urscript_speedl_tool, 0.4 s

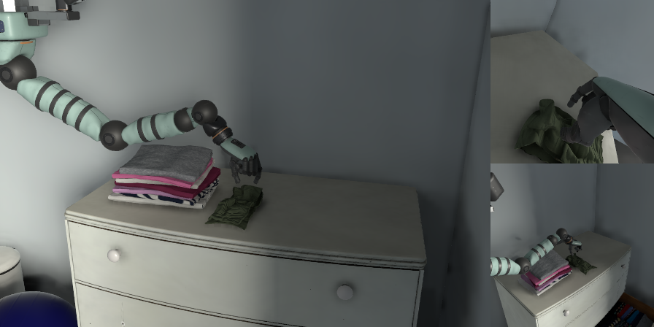R 6 519 1373, 6 100 -2, 93 -7 -35, 25, tips 15 19 124, 23 74 126, 5 44 74, -11 40 66, -27 38 59. Base. Camera 1447, 0 32 95, 100 -1 0

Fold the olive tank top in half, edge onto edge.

speedl(in_tool([-0.151, 0.007, -0.062, -0.04, 0.01, 0.02]), a=5)
rq_move(178)
set_thumb([0.000, -0.002, 0.000])
set_index([0.001, 0.003, 0.000])
set_middle([0.000, 0.000, 0.000])
set_ring([0.000, 0.000, 0.000])
set_little([0.000, 0.000, 0.000])
set_base([0.000, 0.000, 0.000])
